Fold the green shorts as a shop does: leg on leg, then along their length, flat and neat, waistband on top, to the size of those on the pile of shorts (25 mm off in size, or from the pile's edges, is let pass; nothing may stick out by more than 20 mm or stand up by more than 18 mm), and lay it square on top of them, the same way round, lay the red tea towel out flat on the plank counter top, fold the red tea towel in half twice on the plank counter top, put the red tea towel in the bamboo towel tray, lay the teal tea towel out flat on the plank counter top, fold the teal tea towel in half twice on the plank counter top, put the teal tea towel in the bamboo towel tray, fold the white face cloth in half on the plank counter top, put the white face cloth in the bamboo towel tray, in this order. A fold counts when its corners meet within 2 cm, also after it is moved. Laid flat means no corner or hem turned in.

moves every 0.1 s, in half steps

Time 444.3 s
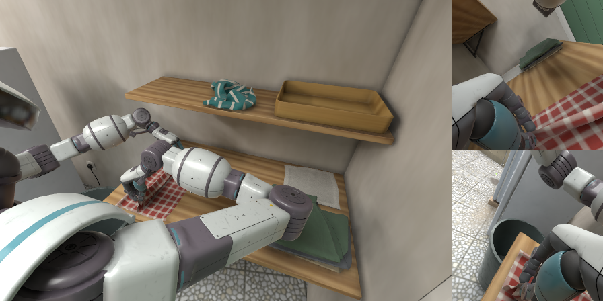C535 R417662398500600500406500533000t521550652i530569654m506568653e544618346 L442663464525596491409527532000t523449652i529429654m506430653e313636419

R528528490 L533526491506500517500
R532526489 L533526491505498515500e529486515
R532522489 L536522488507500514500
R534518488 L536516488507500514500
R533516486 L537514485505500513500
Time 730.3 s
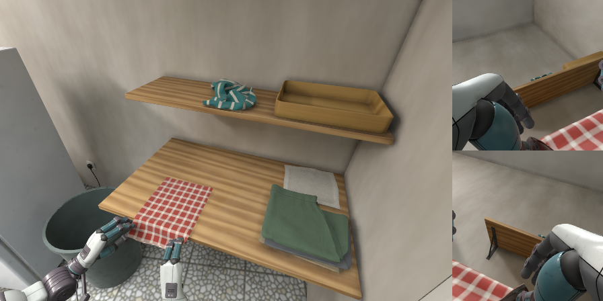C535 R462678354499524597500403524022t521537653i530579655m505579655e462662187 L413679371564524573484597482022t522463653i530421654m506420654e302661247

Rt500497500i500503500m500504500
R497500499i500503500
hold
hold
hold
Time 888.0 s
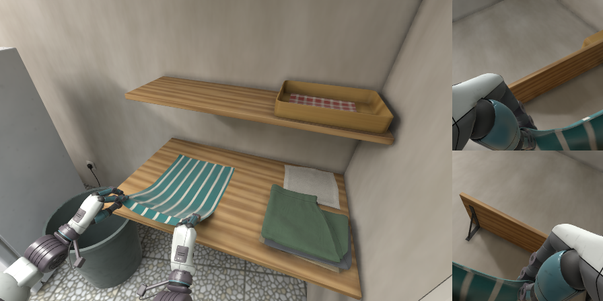C535 R476652363514541590510409540000t522547654i532562655m506561655e449666193 L407653387548541577481591463000t520451654i530436655m506437654e316665240

R506426513485500505500 L505424513485500505500
R506422513485500505500 L505420515485500505500
R505422515485500505500 L505422515485500505500
R505422515487500505500e576494542 L505422515487500505500
R505422515487500505500e576492548 L505422513487500505500e475490581
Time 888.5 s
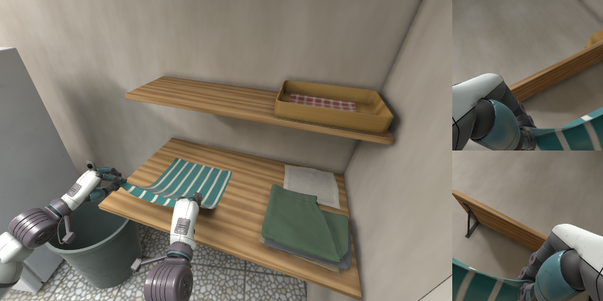C535 R477632367511554584514416552000t522547654i532562655m506561655e466665200 L408633391546553571477584451000t520451654i530436655m506437654e309664256

R506422513487500505500e570488556 L506422513485500505500
R504420511487500505500e564486563 L504420511487500505500
R503422509487500505500e559486566 L503422509487500505500
R503422509489500504500e554484570 L503422508489500504500
R503420509489498504500e551482573 L503420508491500503500
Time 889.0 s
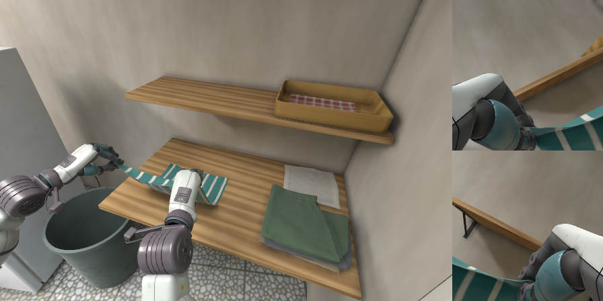C535 R478613369509563577517423561000t522547654i532562655m506561655e482661216 L409614393543563564474577442000t520451654i530436655m506437654e307661278

R503420509489498504500e546478579 L503420508491500503500
R503420508489500504500e545476582 L503420508489500504500
R502422506491500503500 L503422508489500504500
R502422506491500503500 L502422506489500504500
R502422506489500504500 L501420504491500503500
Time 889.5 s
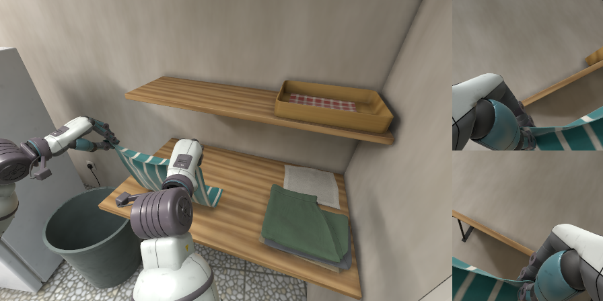C535 R479593371507570571519429568000t522547654i532562655m506561655e493655237 L410594395541571558471570435000t520451654i530436655m506437654e311654300

R501420504491500503500 L501420504491500503500
R501420502492500503500 L501424502492500501500
R500422500494500502500 L500422500494500500500
R500422500494500502500 L500422500494500502500
R500422500494500502500 L500420500
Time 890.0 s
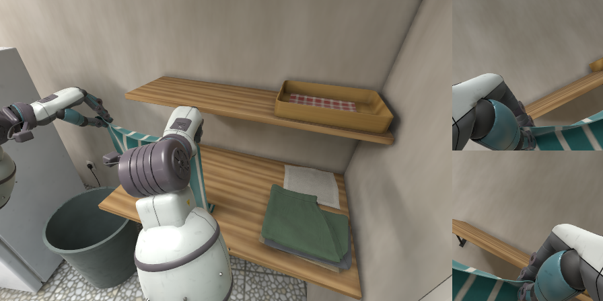C535 R479573371505575566521435573000t522547654i532562655m506561655e501644259 L410573395540575553470565430000t520451654i530436655m506437654e319644322

R501422502494500502500 L501424502496500501500
R501430502 L500430500494498502500
R500436500496500501500 L500438500
R500452500 L502452499496500501500
R500464500 L500464500
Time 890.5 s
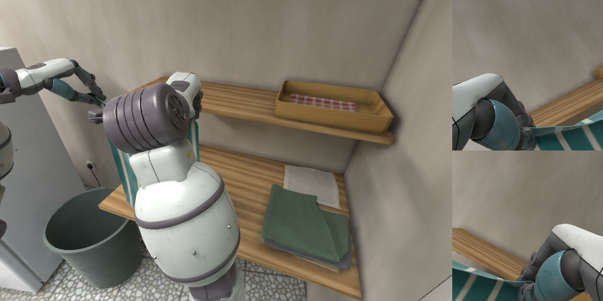C535 R479555371504577563522438575000t522547654i532562655m506561655e505632277 L410557395538577551469562428000t520451654i530436655m506437654e327632338

R500482500498500501500 L500480500
hold
hold
hold
hold
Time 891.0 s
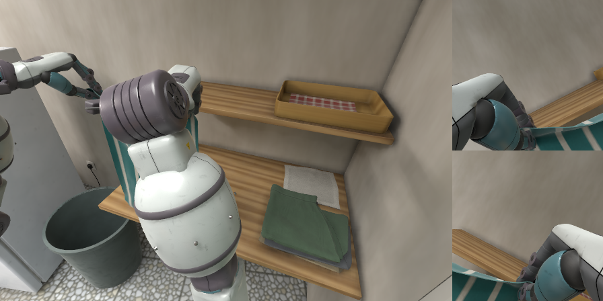C535 R479553371504578563522438576000t522547654i532562655m506561655e505629279 L410554395538577550469562428000t520451654i530436655m506437654e328630340

hold
hold
hold
hold
hold
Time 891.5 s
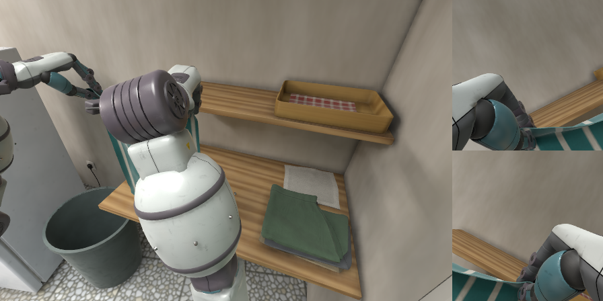C535 R479553371504578563522438576000t522547654i532562655m506561655e505629279 L410554395538577550469562428000t520451654i530436655m506437654e328630340

hold
hold
hold
hold
hold
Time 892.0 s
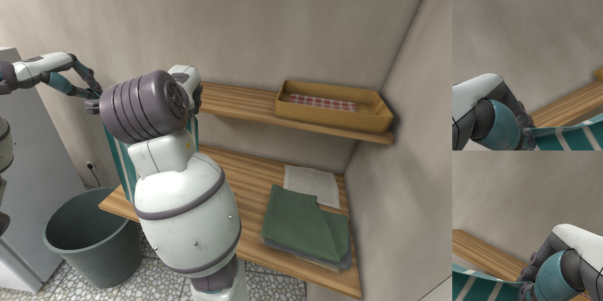C535 R479553371504578563522438576000t522547654i532562655m506561655e505629279 L410554395538577550469562428000t520451654i530436655m506437654e328630340

hold
hold
hold
hold
hold
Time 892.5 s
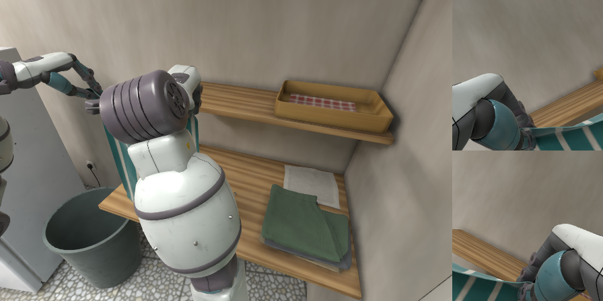C535 R479553371504578563522438576000t522547654i532562655m506561655e505629279 L410554395538577550469562428000t520451654i530436655m506437654e328630340

hold
hold
hold
R499510498 L499510498
R498518494 L498520494
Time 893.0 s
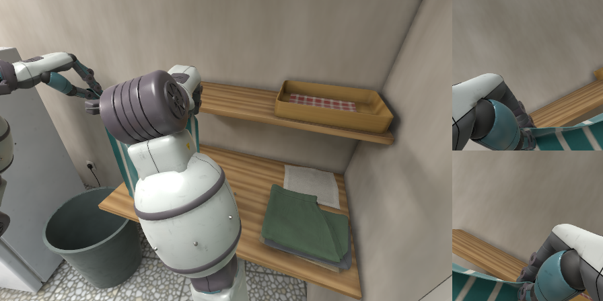C535 R479554371504578563522438576000t522547654i532562655m506561655e505630278 L410555395538577550469562428000t520451654i530436655m506437654e327630339

R498528494 L498528494
R499528498 L499528498
R505532513502500499500 L505530513
R510528530 L510528530502500499500
R515526543502500499500 L515526543504500499500
